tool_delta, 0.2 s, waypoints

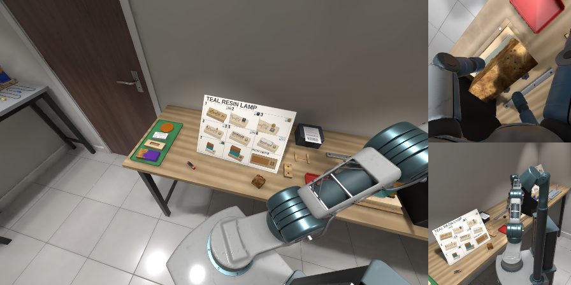R 639 492 327, -1 100 0, 26 0 97, 70, tips 0 -44 157, 124 0 138, 0 45 158, -124 0 138. Base. Camera 699, 0 74 67, 100 0 0

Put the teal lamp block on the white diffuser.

R501501500500500500501t500500500i500500500m500500500r500500500 B500500500
